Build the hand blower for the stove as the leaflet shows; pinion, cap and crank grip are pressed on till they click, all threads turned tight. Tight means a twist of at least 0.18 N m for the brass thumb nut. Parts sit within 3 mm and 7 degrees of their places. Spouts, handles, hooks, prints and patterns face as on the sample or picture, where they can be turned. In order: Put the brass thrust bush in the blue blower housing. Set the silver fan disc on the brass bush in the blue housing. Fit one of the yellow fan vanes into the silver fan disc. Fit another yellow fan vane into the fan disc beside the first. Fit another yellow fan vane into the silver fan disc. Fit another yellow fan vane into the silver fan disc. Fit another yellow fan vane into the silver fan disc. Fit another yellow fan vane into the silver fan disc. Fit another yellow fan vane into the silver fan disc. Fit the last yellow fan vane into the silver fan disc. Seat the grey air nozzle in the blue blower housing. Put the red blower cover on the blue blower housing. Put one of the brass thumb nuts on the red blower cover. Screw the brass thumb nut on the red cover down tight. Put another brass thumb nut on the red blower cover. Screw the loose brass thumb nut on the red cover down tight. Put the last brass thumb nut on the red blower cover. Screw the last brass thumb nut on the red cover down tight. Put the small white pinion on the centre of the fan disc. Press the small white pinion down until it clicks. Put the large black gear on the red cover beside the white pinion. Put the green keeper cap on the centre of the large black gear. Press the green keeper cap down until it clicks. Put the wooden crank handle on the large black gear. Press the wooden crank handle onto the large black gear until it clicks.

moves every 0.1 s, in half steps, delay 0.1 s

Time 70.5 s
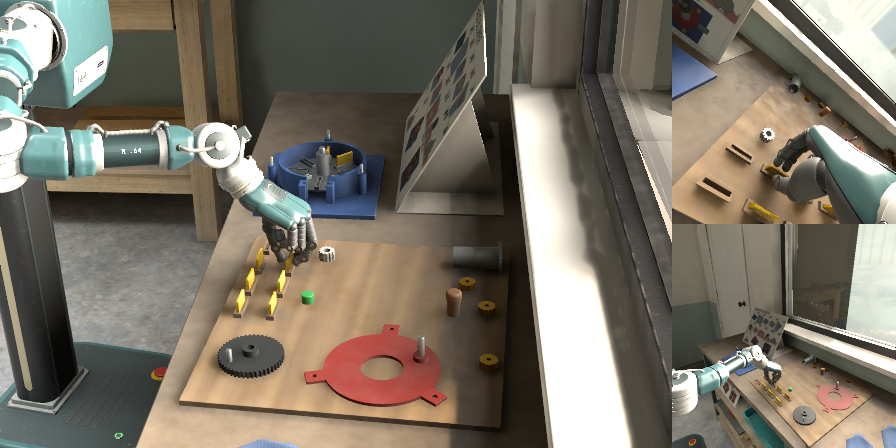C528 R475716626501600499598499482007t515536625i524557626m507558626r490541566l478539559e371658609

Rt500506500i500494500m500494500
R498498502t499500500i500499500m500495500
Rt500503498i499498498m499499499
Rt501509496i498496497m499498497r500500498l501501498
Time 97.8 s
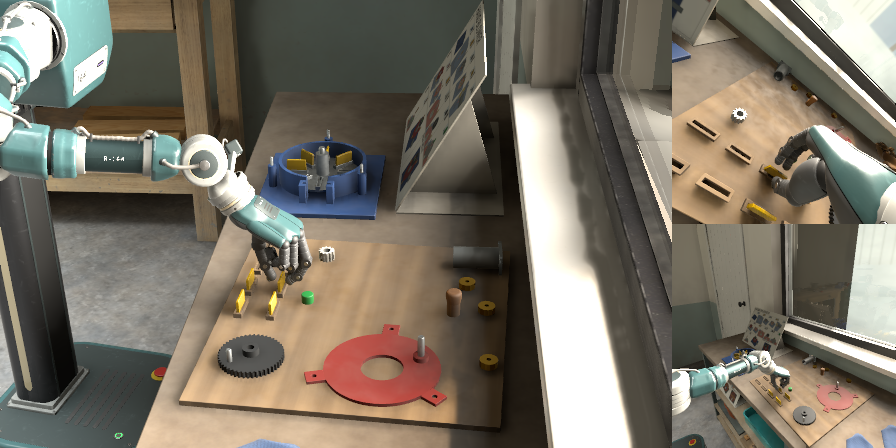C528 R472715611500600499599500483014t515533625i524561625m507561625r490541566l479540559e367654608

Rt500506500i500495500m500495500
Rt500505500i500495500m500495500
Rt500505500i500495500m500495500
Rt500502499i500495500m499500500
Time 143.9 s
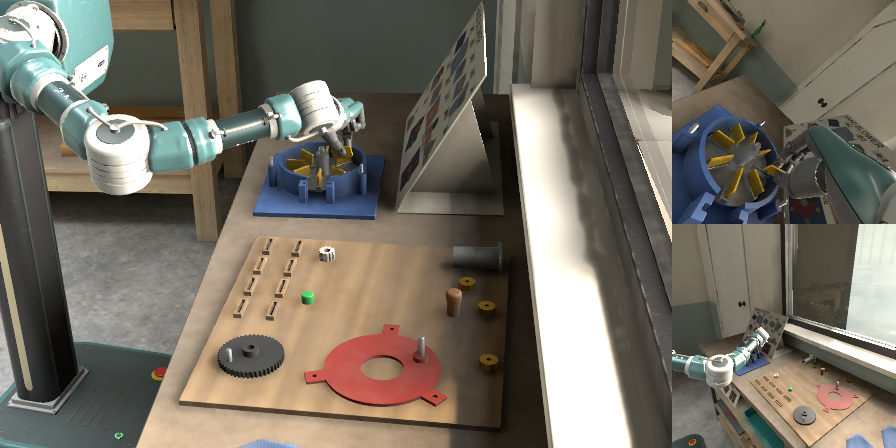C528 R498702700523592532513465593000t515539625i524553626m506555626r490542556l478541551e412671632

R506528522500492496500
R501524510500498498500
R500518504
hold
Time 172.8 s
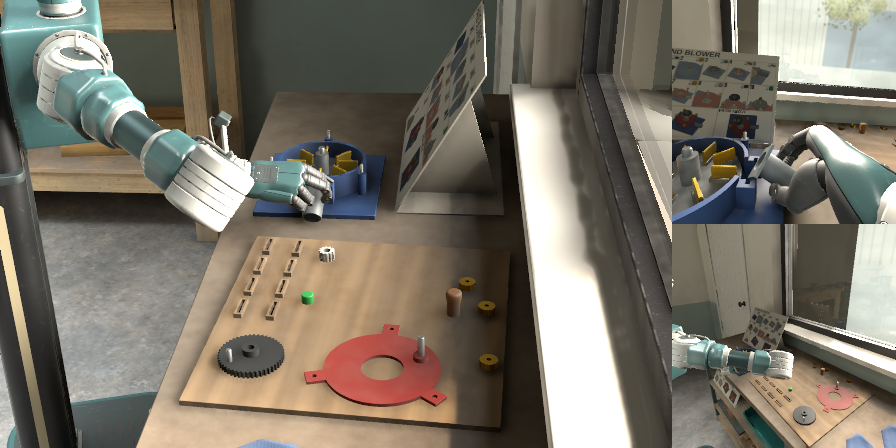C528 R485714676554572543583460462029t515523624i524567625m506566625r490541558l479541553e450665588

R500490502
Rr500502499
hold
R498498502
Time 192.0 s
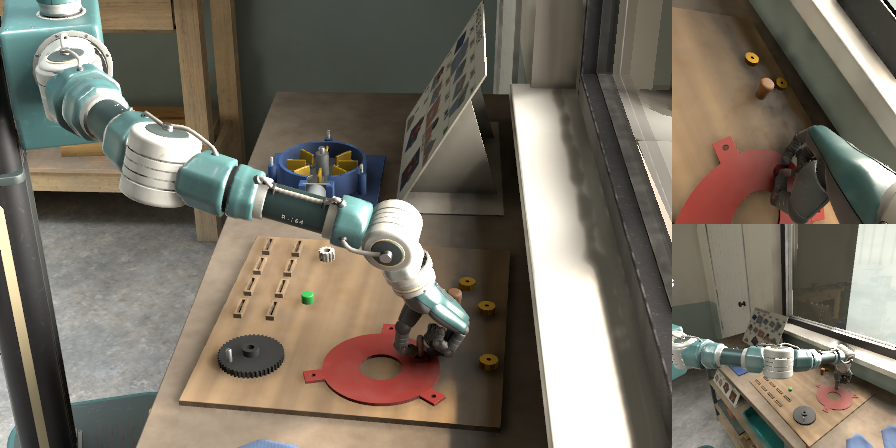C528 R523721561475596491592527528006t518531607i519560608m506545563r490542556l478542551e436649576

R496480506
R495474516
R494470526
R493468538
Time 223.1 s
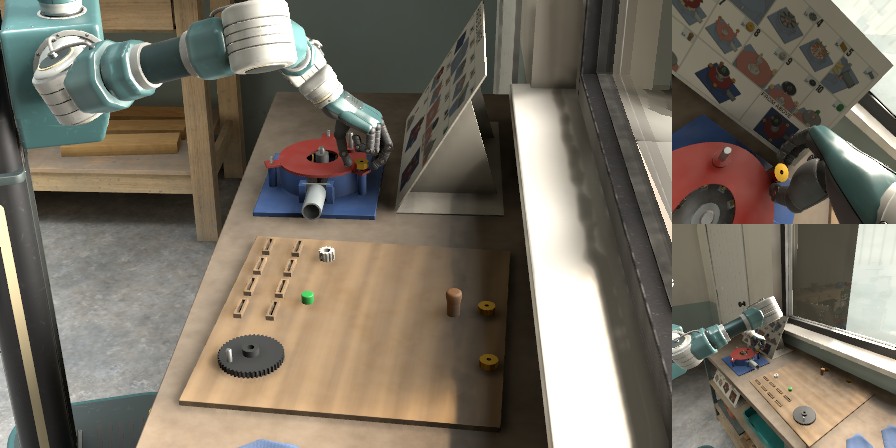C528 R507705694500600501600500504033t515523625i524571626m507571626r490540566l478540559e468622621

R500498500502402498500e468500438
R500498500502426500500e478486470
R500498502502442500500
R500498502502448500500
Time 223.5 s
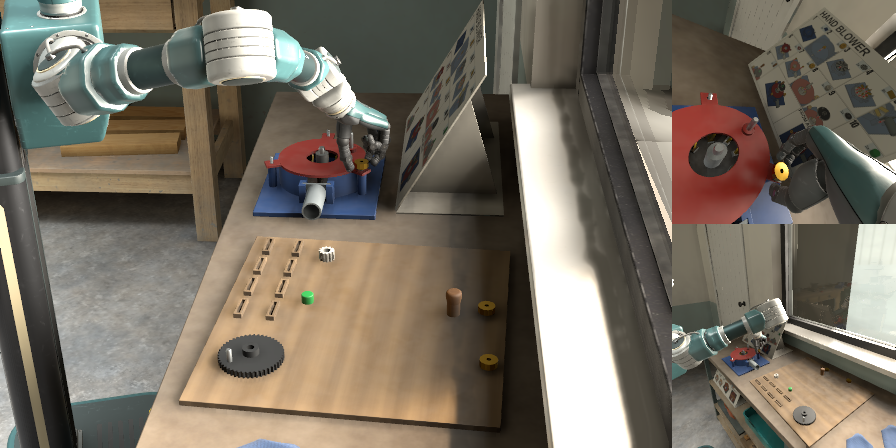C528 R506706693500600501578500562033t515523625i524571626m507571626r490540566l478540559e462621608

R500500500502448500500
R500500500500446498500e500548472
R500500502500444498500e505584462
R498500500500444500500e506598466
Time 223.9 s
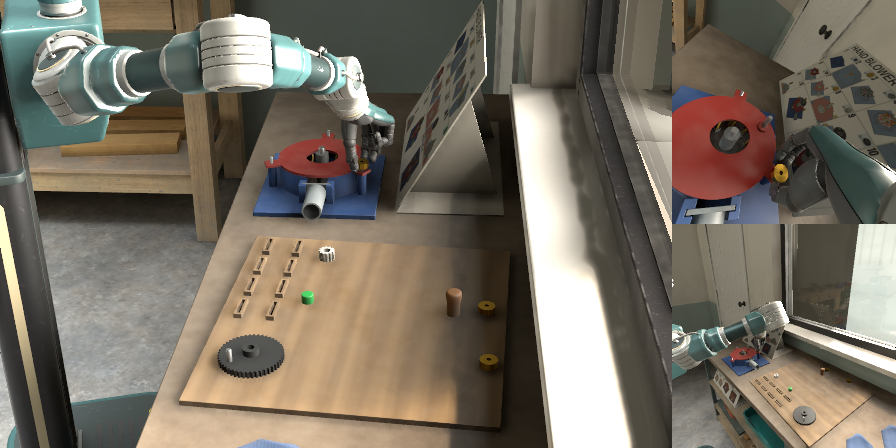C528 R507706694500600501550499587033t515523625i524571626m507571626r490540566l478540559e461623606

R498498500502444500500e507590480
R498500502500432498500e512598497
R498500502500414498500
R498500500500400498500
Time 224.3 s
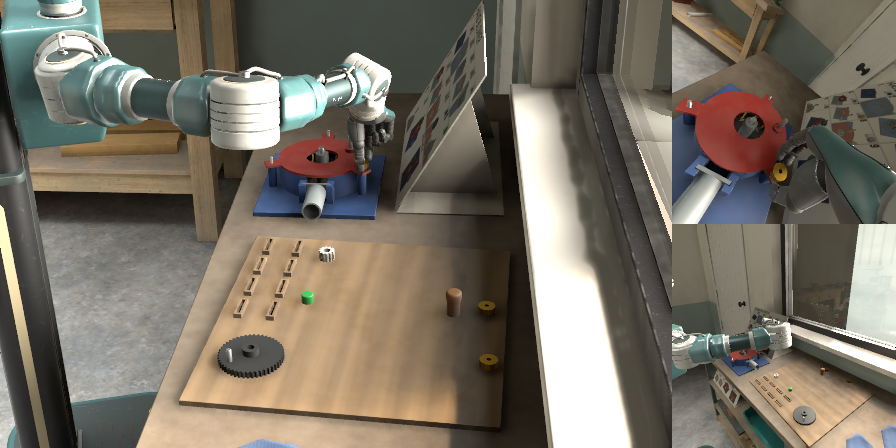C528 R507706693499600500508500600033t515523625i524571626m507571626r490540566l478540559e463642601

R500498502502388498500
R498498502500380500500e544542595
R498500504500376500500e542524611
R498500504500384500500t500505500i500494500m500495500e536500615
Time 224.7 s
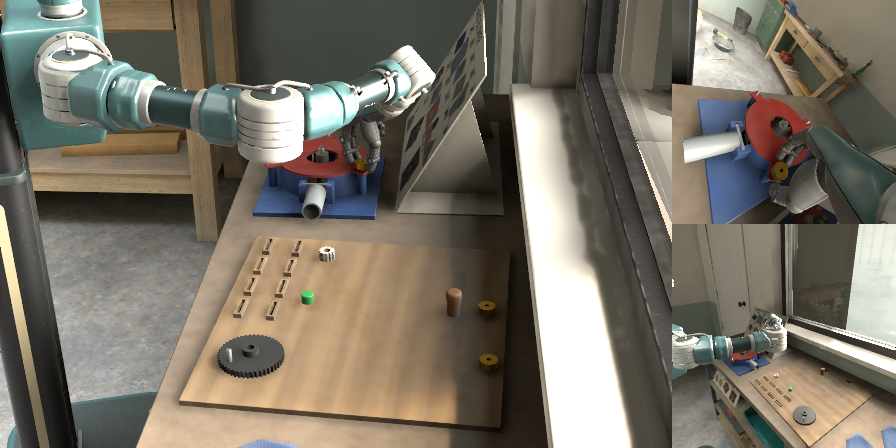C528 R507706693498600500435499576033t515523625i524571626m507571626r490540566l478540559e471652615

R498496504500406498500t500506500i500493500m500494500
R496498502498434498500i500493500m500493500
R498502498496464498500t500505499i500493499m500493499
Rt500500499i500493499m500493499
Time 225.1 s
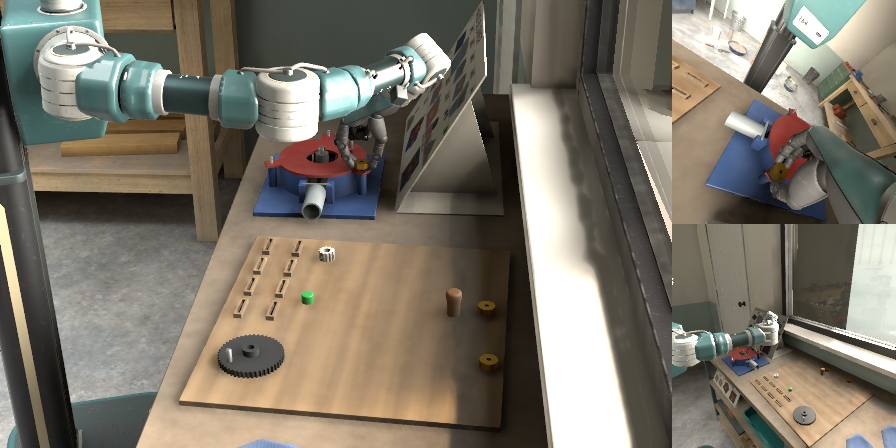C528 R507706694498600500404498526022t515527625i524564626m507564626r490540566l478540559e476653633

Rt500501499i499498499m500498499
Rt501507498i499495498m500496498r500500499
R500498500500510498500t502515497i498493498m499494497r500500497l500500498
R498498500500534498500t502518495i498490497m499491496l501500497
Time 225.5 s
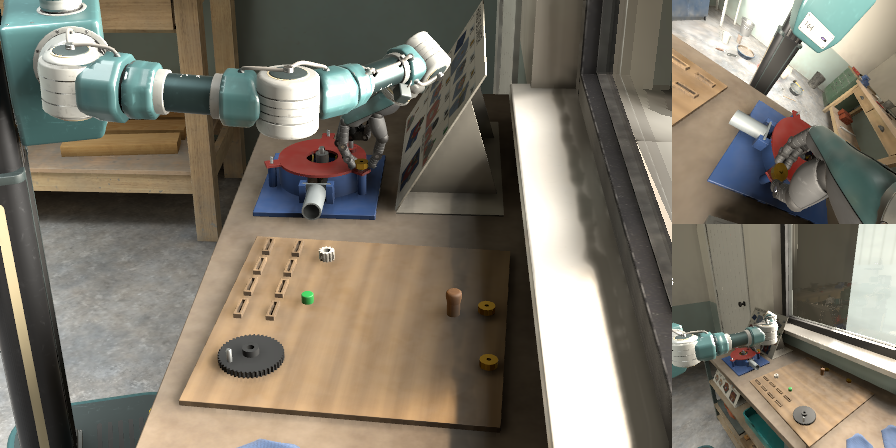C528 R507706694499600499403499524019t515528624i524562625m507563626r490540565l478540559e476652635

R498498500498562496500r500500497
R498498500498584498500r500500497l501501498e479502422
R498498502498598498500r500500497l500500498
R498498502500604500500r500500497l500500498
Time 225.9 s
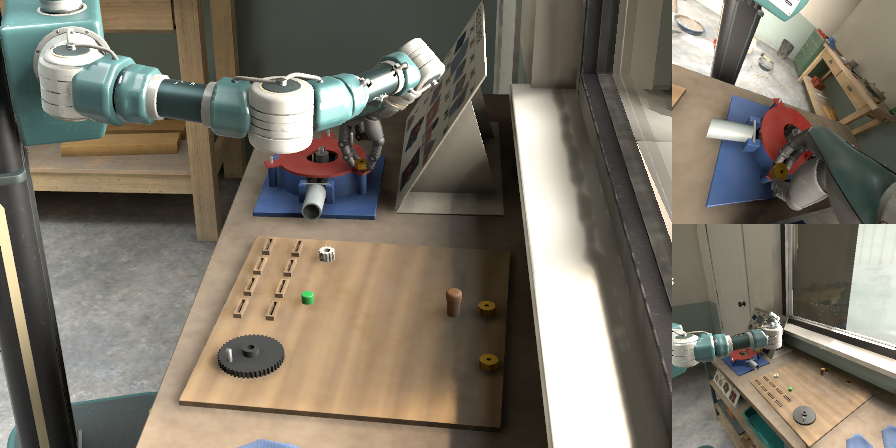C528 R507706693500600499424501564018t515530624i524562626m506563625r490540561l479540556e474653624

R498498500500604500500e462492413
R498498500500602500500r500501497l500501498
R498498502500600498500e463470431
R498498502500594498500e469462450
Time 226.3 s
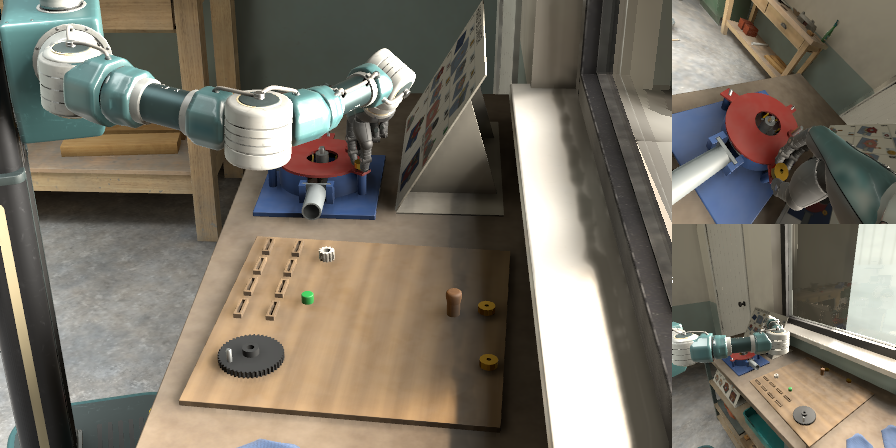C528 R507706693499600498485501599018t515530624i524562626m506563625r491541558l479540553e467651607

R498498502500588500500r499501499l500501498
R498498502500580500500e485458481
R498498502500576500500
R498498502500574500500r500501499e498464502
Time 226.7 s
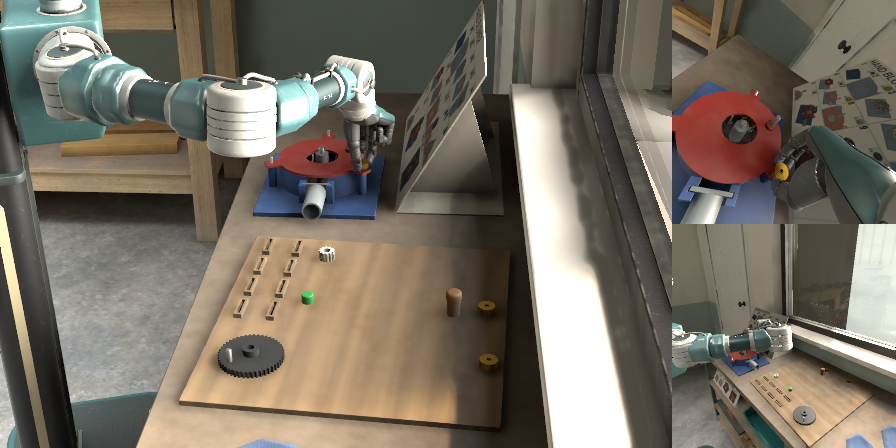C528 R507706693499600499544501590018t515530624i524562625m506563625r490542557l478542551e462644599

R498498502500578500500
R498498502500580500500
R498498502500586500500
R498498502498594500500
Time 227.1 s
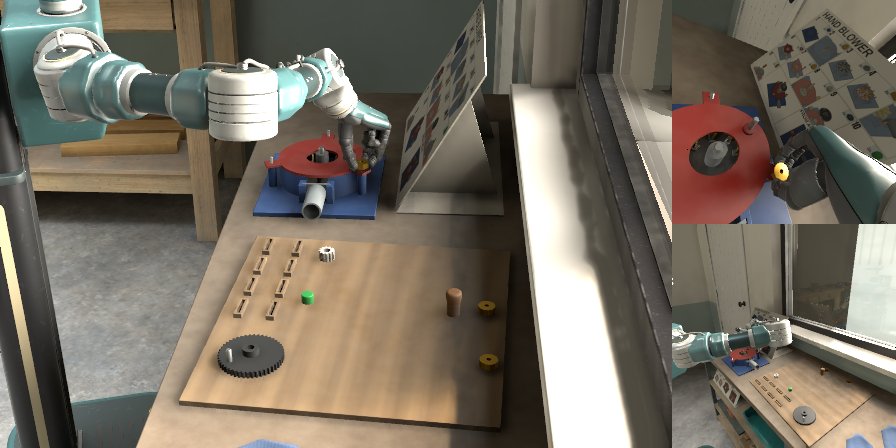C528 R507706693499600501584500554018t515530624i524562625m506563625r490542556l478542551e462639601

R498498502498600502500e538494567
R498498502498604502500
R498498502498604500500
R498498502498604500500e534508587
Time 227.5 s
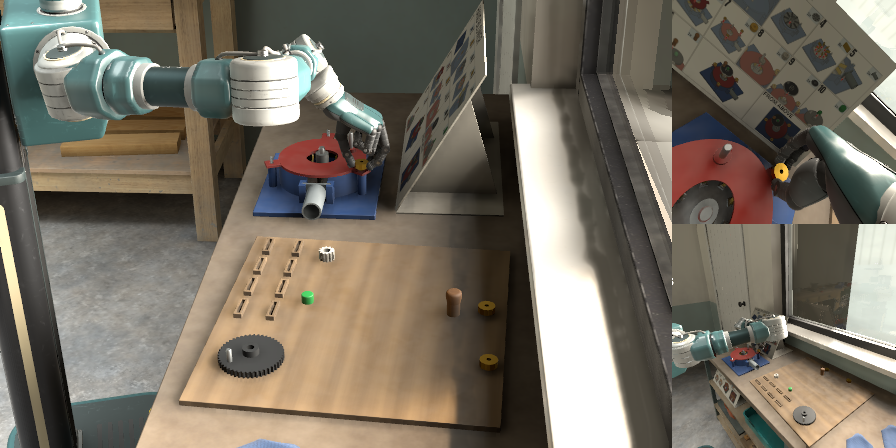C528 R507706694499600501599501487018t515530624i524562625m506563625r490542556l478542551e469639613

R498498502498602500500
R498500502498602502500e522494588
R498500502498604502500e514462591
R498498502498604502500e506440595
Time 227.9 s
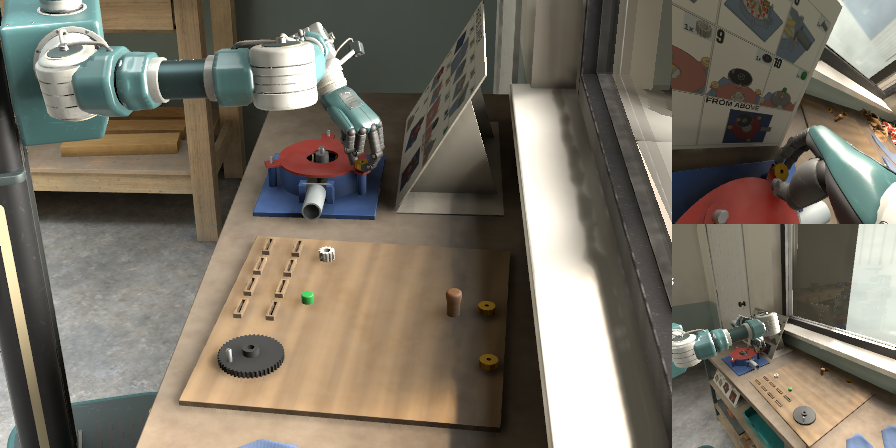C528 R507706694500600501566501425018t514529624i524561625m506562625r490542556l478542551e475640631

R498498502498594500500t501509498i499495499m500495499e499448578
R498498502500574500500t500501500i500499500m500499500e498470558
R498498502500550500500t500499500i500501500m500501500
R498498502500524500500t500498500i500501500
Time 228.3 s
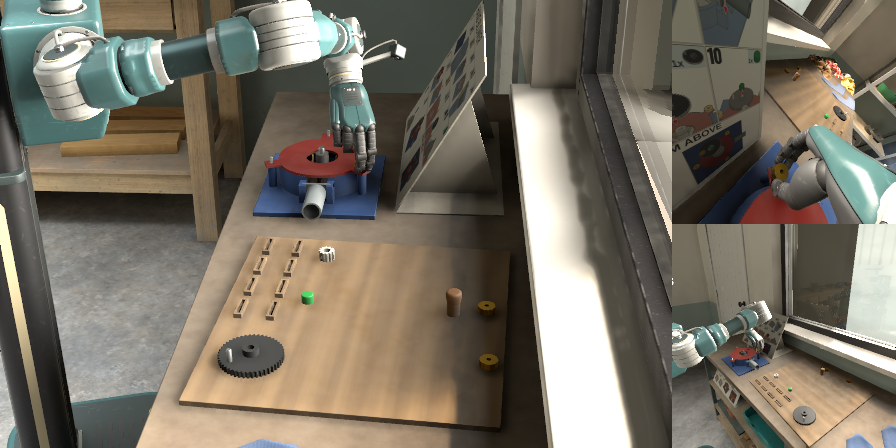C528 R507705694501600500512500401019t514529624i524562626m506564626r490542556l478542551e476630646

Rt500498500i500502500m500501499
Rt501497500i500503500m500502500
Rt501495500i500508499m500506499r500498502l500499501
R498500502t501496500r500498506l501498505
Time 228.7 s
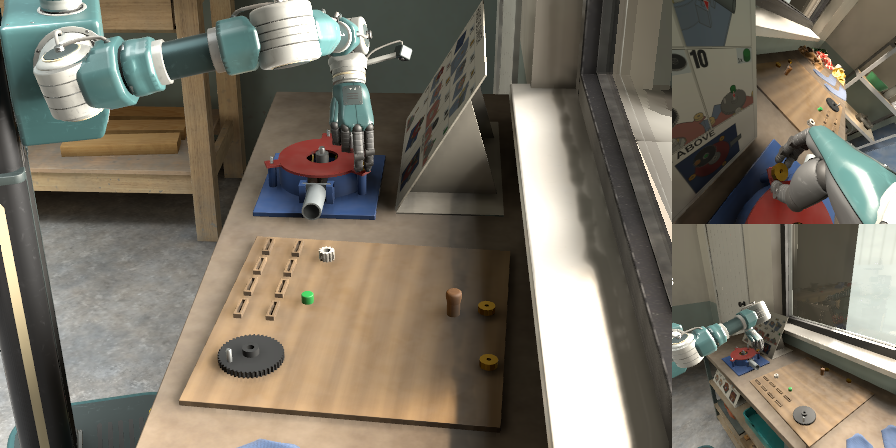C528 R507705694501600500506500400025t514526624i524565626m506566626r490542556l478542551e476630648

R498500502500496500500i500504500m500504500l500499504
R498500502500470500500l500499503
R498498500498436498500r500500502l500500502e494474478
R498498500498406498500r500500502
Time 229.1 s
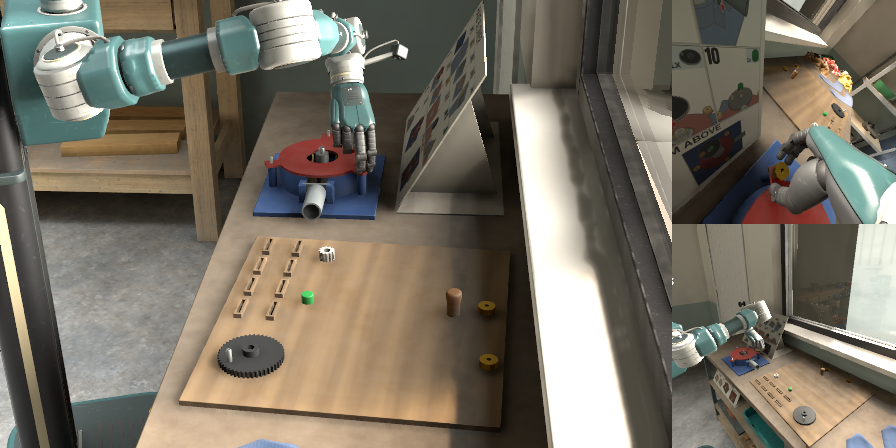C528 R507706694501600500520500402033t515523624i524571625m506571625r490540562l478540555e476630647

R496498500500388498500r500500502l500500502
R496500500502380500500r500500502e482474419
R498498500502378500500r500500502l500500502
R498498502500378500500r500500502e471486398
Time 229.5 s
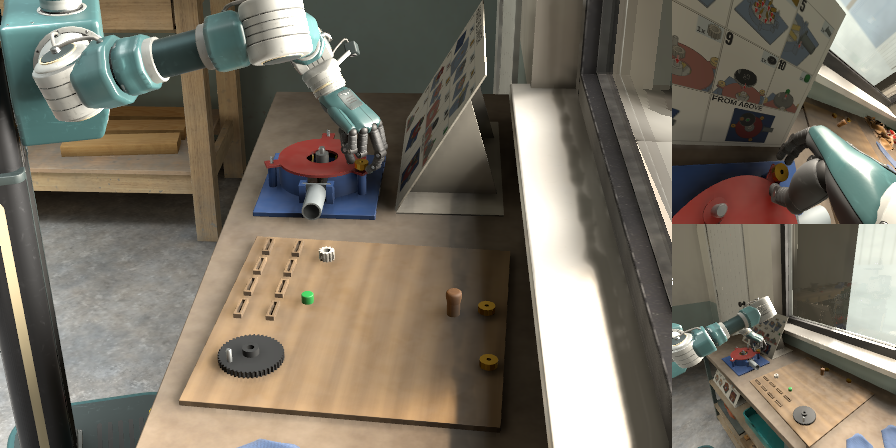C528 R507706694501600501583500445034t515523624i524571626m506571625r490540564l478540558e473624635

R496500502500380498500l501500501
R496498502502382498500e463506401
R498500500502386500500l501499501
R500498500502404500500e468496440
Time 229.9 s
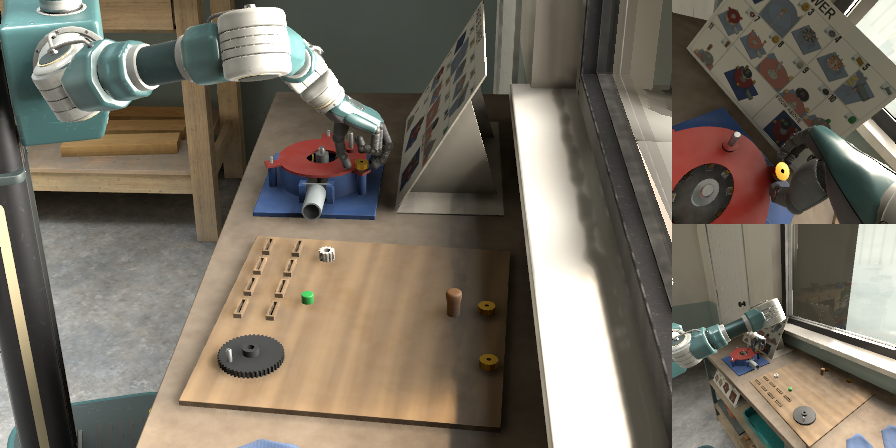C528 R506706694500600500597500526034t515523624i524570626m506571625r490540566l479540559e467623615

R500498500502428500500e478482470
R500498502502444500500
R500498500502448500500e490484493
R500500500502448500500e497510488
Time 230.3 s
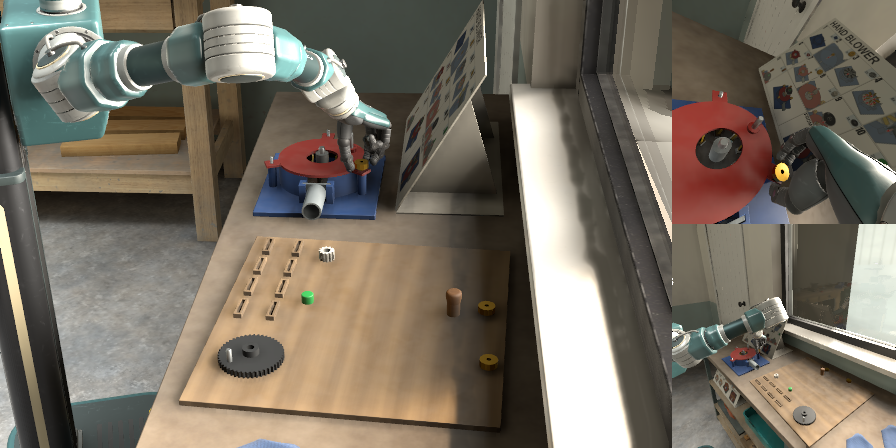C528 R506706694499600500571500570034t515523624i524570626m506571625r490540566l479539560e462620608

R502498500502448498500e500544474
R500500502502446498500e503582462
R498500500500444498500e506594470
R496498500500444498500e507590482
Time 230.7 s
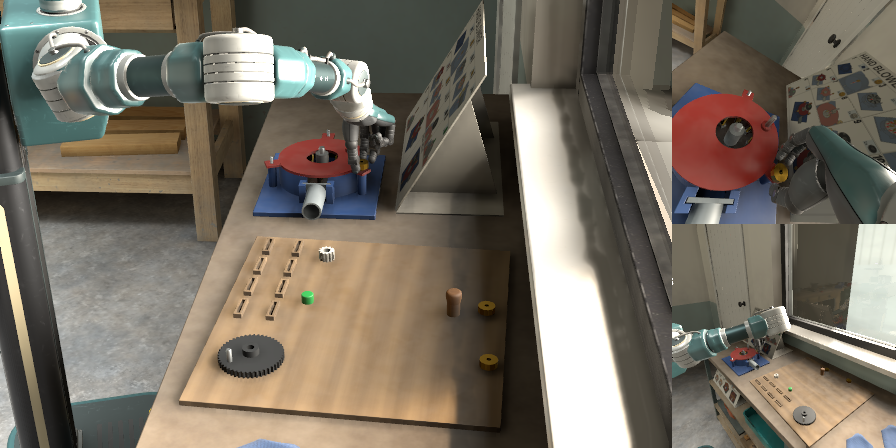C528 R507706694499600501541499591034t515523624i524570626m506571625r490540566l479539560e462627604

R498498502500434498500e512592499
R498500502500416500500
R498502502500400500500
R500498502502388498500
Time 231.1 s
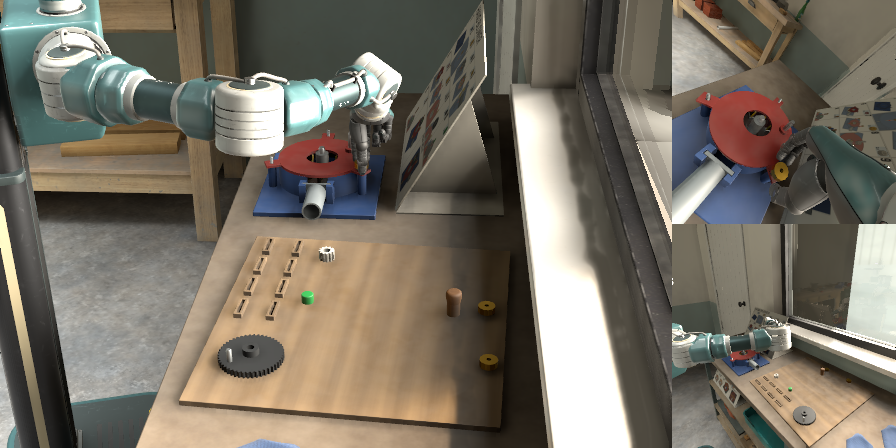C528 R507706693498600500491500600034t515523624i524570626m506571625r490540566l479539560e464645603

R498498502502380498500e545548597
R498500502500376498500
R496502502498384498500t500503500i500496500m500496500e538498613
R498498502498406498500t500504500i500494500m500495500
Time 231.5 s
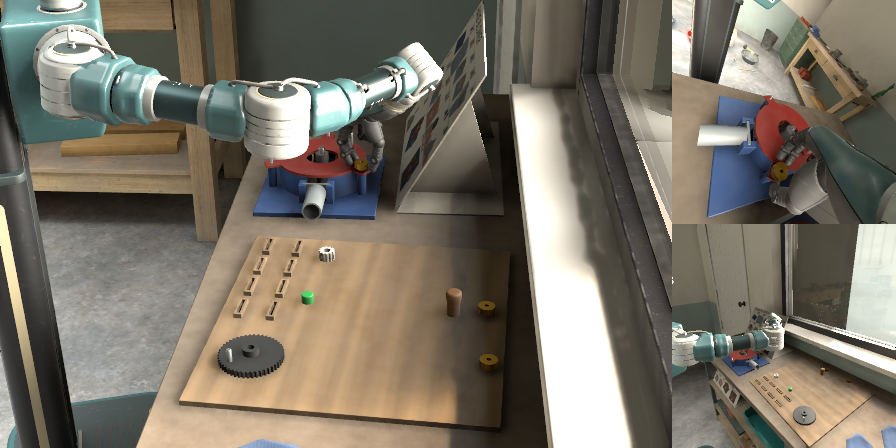C528 R507706693499600501420499561033t515523624i524570626m506571625r490540566l479539560e473653621

R498496502498432498500t500504500m500495500
R498498500498464500500t500504500i500494500m500495500
Rt500503500i500494500m500495500
Rt500503500i500496500m500495500
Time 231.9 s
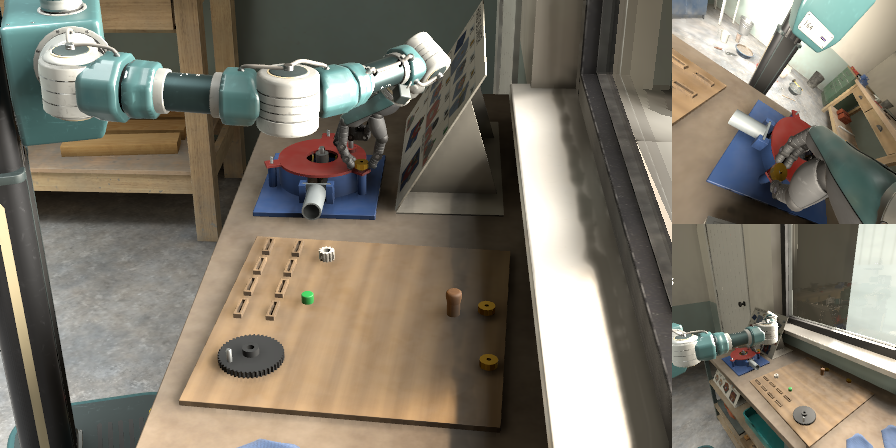C528 R507706694498600500403498524022t515527624i524564626m506565626r490540566l479539560e476652634

Rt500499500i499499499m500495500
R500500500498508498500t501504499i499495498m500498499
R500500500498534496500t501511497i499492497m500496497r500500497l500500498
R498500500498562496500t502517495i498489497m500493496e488500443
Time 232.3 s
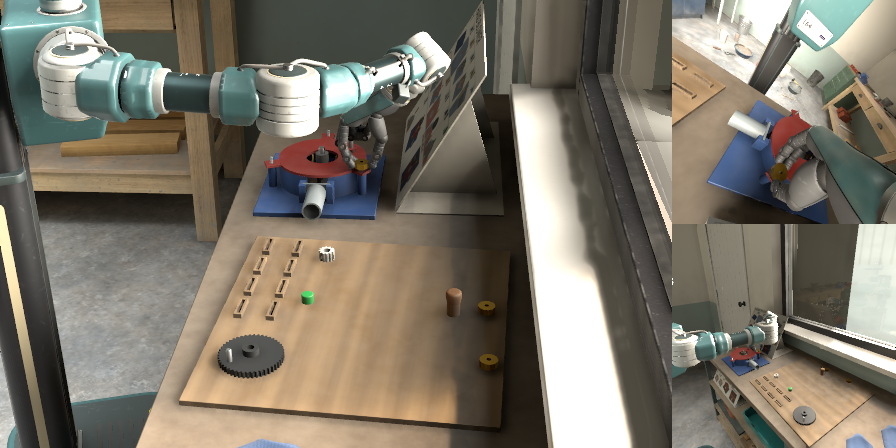C528 R507706694499600499404499528019t515528624i524563626m506562626r490540566l479539560e476651634

R498500500500586498500i498489497m500492497r500500497l501500497
R498498500500598500500i498489497r500500497l501501497e470496408
R498498500500604500500r500500497
R498498500500604500500t504515496m499492497r500500497l500500498
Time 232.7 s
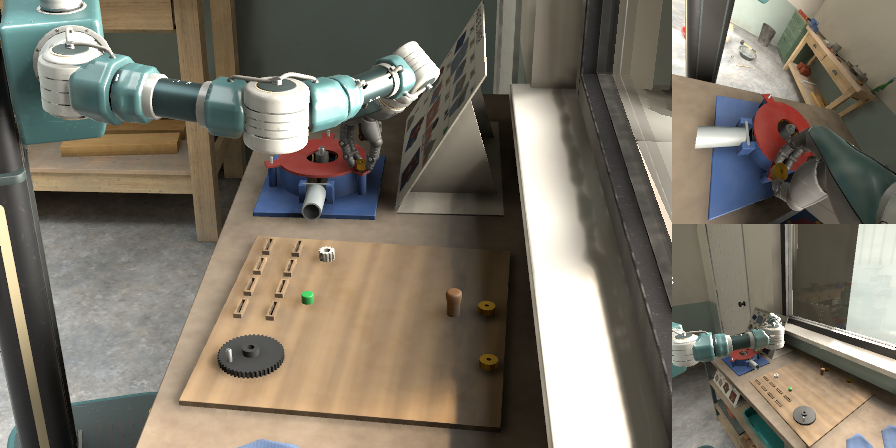C528 R507706693500600499436501577017t513530624i524562626m506562625r490540562l479539556e472651620

R498498500500604500500r500500497l500500498e459482419
R498498500500602500500
R498498500500594500500r500501497l500501498e471456454
R496498500500586500500
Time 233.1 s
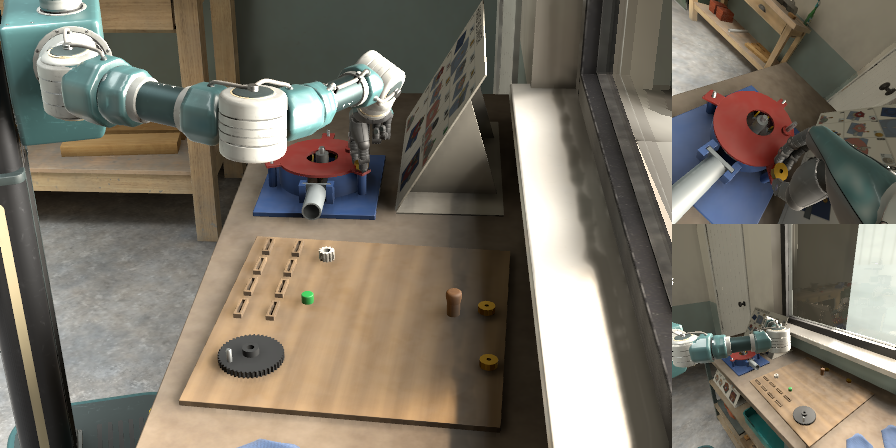C528 R507706693499600499502501600017t514530624i525562626m506562625r490540559l479540553e465648604

R496498502500578498500
R496498502500574498500r499501499l500501499
R496498502500572500500t504514496m500493497e496492496
R496500502500574500500r500501499l500501499
